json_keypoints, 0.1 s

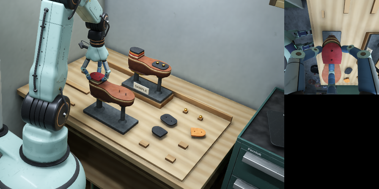R 344 128 204, 0 0 -100, 87 -49 0, 56, tips 0 -35 146, 32 18 146, -31 18 146. Base. Camera -554 -706 962, 69 45 -57, 59 -80 7
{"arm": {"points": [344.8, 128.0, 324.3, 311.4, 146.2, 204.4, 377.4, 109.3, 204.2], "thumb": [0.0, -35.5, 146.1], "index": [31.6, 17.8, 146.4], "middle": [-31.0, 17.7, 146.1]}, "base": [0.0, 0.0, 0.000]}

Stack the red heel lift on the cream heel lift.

{"arm": {"points": [344.6, 128.0, 316.3, 317.8, 142.7, 196.3, 370.9, 112.9, 196.3], "thumb": [0.0, -30.1, 144.7], "index": [24.3, 13.2, 144.4], "middle": [-24.5, 13.7, 144.6]}}
